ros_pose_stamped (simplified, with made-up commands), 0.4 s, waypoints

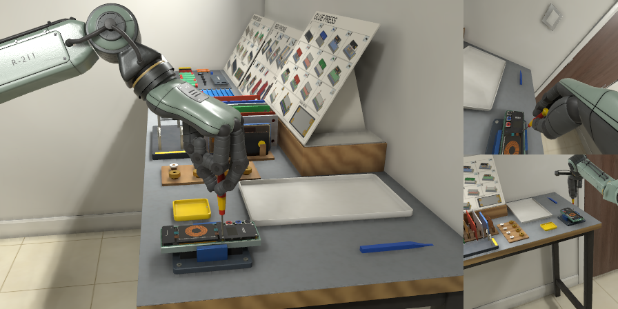R 570 -217 136, 8 -8 -99, 61 -78 11, 0, tips 22 45 148, 31 67 150, 7 62 149, -14 50 70. Base. Camera 245 -787 425, 49 80 -35, 85 -52 0
pose: {position: {x: 0.5700, y: -0.2169, z: 0.1363}, orientation: {x: 0.943, y: 0.327, z: 0.023, w: 0.053}}
gripper: {position: 0.0004}
thumb: {thumb_x: 0.0218, thumb_y: 0.0452, thumb_z: 0.1482}
index: {index_x: 0.0309, index_y: 0.0671, index_z: 0.1504}
middle: {middle_x: 0.0075, middle_y: 0.0624, middle_z: 0.1488}
ring: {ring_x: -0.0137, ring_y: 0.0505, ring_z: 0.0697}
base: {forward: 0.0000, left: 0.0000, turn_left: 0.000}

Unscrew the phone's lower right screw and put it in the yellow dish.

pose: {position: {x: 0.5678, y: -0.2194, z: 0.1332}, orientation: {x: 0.849, y: 0.525, z: 0.034, w: 0.047}}
gripper: {position: 0.0000}
thumb: {thumb_x: 0.0222, thumb_y: 0.0507, thumb_z: 0.1465}
index: {index_x: 0.0293, index_y: 0.0606, index_z: 0.1481}
middle: {middle_x: 0.0077, middle_y: 0.0632, middle_z: 0.1493}
ring: {ring_x: -0.0137, ring_y: 0.0505, ring_z: 0.0702}
base: {forward: -0.0001, left: 0.0000, turn_left: 0.000}
